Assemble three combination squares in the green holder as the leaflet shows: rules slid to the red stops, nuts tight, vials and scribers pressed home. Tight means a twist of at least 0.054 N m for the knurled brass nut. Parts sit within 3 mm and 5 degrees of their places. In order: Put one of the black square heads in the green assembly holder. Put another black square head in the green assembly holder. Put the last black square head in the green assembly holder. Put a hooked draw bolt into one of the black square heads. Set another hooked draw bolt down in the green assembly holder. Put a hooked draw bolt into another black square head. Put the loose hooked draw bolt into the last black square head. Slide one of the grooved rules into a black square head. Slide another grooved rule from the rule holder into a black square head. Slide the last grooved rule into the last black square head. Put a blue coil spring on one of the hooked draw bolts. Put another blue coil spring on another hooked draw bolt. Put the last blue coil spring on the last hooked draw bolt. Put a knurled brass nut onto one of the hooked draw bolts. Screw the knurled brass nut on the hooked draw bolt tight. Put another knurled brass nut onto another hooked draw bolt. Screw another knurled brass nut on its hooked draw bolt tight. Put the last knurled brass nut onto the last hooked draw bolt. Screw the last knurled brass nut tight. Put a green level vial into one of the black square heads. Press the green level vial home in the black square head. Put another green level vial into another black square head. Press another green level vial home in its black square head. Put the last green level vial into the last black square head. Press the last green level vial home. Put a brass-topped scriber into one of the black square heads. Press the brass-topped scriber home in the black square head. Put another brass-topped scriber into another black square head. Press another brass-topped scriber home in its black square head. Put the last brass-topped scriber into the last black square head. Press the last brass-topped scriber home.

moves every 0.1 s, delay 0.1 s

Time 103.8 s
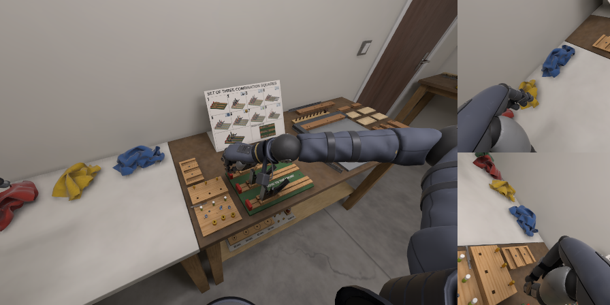C542 R502609347475595517413470539000t514538625i517549625m506544574r490540566l478539559e610552309 L392568287500600500523500403096t515512623i521394624m504394625r487393622l472396602e366555198

R511495507492494502500
R510495506492494501500
R511496506491493501500
R514494507488490501500
R517493509486488502500
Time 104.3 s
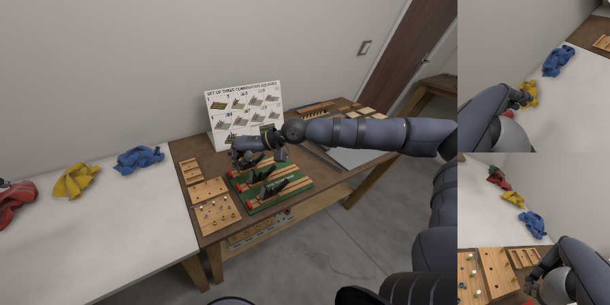C542 R508606350471596499410473533000t514538625i517550625m506544574r490540566l478539559e612550307 L392568287500600500523500403096t515512623i521394624m504394625r487393622l472396602e366555198

R518493509486488502500
R518494509486488501500
R518494510486488500500t501503499
R518495510485488499500
R518496510486488499500
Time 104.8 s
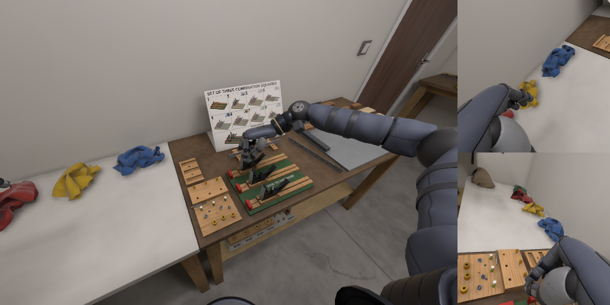C542 R518602354472591468404477519000t514538625i517550625m506544574r490540566l478539559e608556311 L392568287500600500524500403096t515512623i521394624m504394625r487393622l472396602e366555198

R518498510486488498500t501504499
R518499510486488497500m500500499e471509520
R518502511486488497500e468514518
R520507511487489497500e466515518
R520516509490491497500i500502500
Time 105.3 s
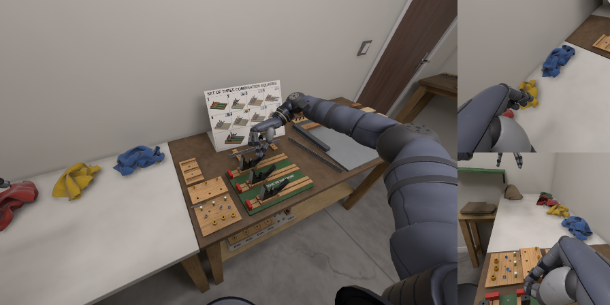C542 R528601359485579441402483502000t514538625i517549625m506544574r490540566l478539559e595561320 L392568287500600500524500403096t515512623i521394624m504394625r487393622l472396602e366555197

R516527506
R510528503
R505516501
R502504500
Rt501503499
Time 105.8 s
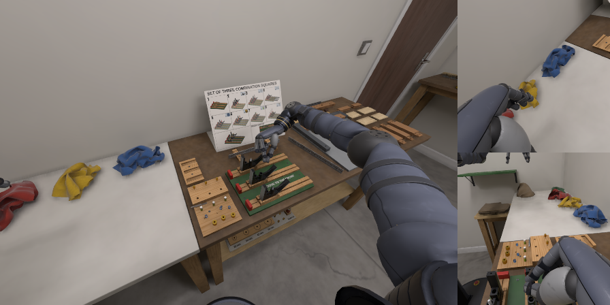C542 R535611361491574433401485496000t514538625i517550625m506544574r490540566l478539559e585568324 L392568287500600500523500403096t515512623i521394624m504394625r487393622l472396602e366555198

hold
hold
R500500500t501504499
Rr500500499
hold
Rl500500499
Ri500502500
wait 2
Rt501503499
hold
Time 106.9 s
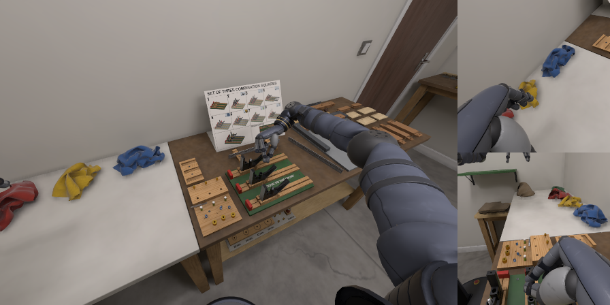C542 R535611361492574433401485496000t514538625i518550625m506544573r490540565l478539558e586567324 L392568287500600500524500403096t515512623i521394624m504394625r487393622l472396602e366555198

Ri500502500
Rt501504499m500500499
hold
hold
hold
hold
hold
hold
hold
hold
Rt501503499
Ri500502500
hold
hold
Rr500500499
Rt500504499m500500499
Rl501500499
hold
hold
Rt501503499
Ri500502500
Ri500502500
Rt501504499
Ri500501500
hold
hold
Ri500502500
Ri500502500
Ri500502500
Ri500502500
Rt501503499i500502500
Ri500502500
Ri500502500
Ri500502500
Rt501504499i500502500
Ri500502500m500500499r500500499
Ri500502500
Ri500502500
Ri500502500
Ri500502500
Ri500502500
Ri500502500
Ri500502500
Ri500502500
Ri500502500
Ri500502500
Rt500503499
hold
hold
Ri500502500
Ri500502500
Ri500502500
Ri500502500
Ri500502500
Ri500502500
Ri500502500
Ri500502500
hold
Rt501504499
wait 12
Rt500503499
hold
hold
hold
Ri500502500
Ri500502500l500500499
Ri500502500
Ri500502500
Ri500502500
Ri500502500
hold
hold
hold
hold
Rt501504499
hold
R494499497502499500500
R479498489508496499500
R465499481514494499500e513488496
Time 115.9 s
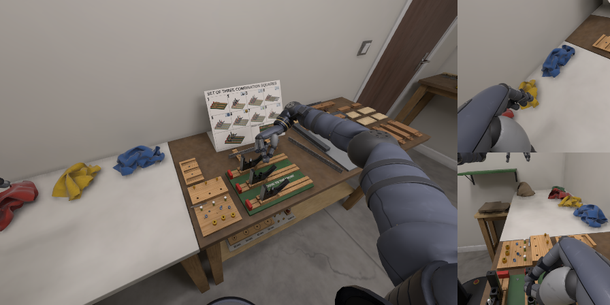C542 R534611361492574434401485495000t514539624i519549625m507544571r490540563l479539557e586567324 L392568287500600500523500403096t515512623i521394624m504394625r487393622l472396602e366555198

R457503477517493499500
R455508476517492499500
R454511476517492500500
R455513476518492501500e494497503
R457515476518492502500e493496503
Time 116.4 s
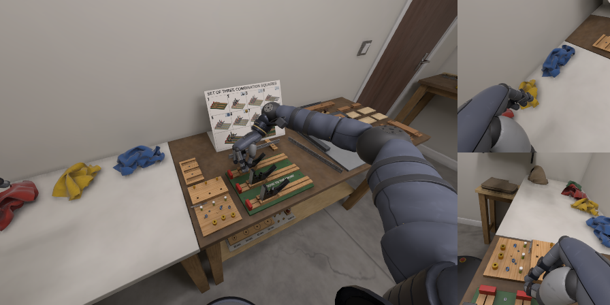C542 R513615350502591458403492478000t514539624i519549625m507544571r490540563l479539557e589564323 L392568287500600500524500403096t515512623i521394624m504394625r487393622l472396602e366555198

R458517476518493503500e489498505
R459521477517493503500e485501506
R463525479516492503500
R472531484514493503500
R483529489511495503500
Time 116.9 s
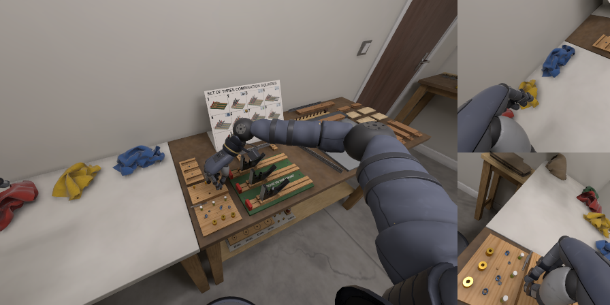C542 R490625339502599490408498462000t514539624i519549625m507544571r490540563l479539557e581563326 L392568287500600500524500403096t515512623i521394624m504394625r487393622l472396602e366555198

R493516495
Rt500503499
hold
hold
hold
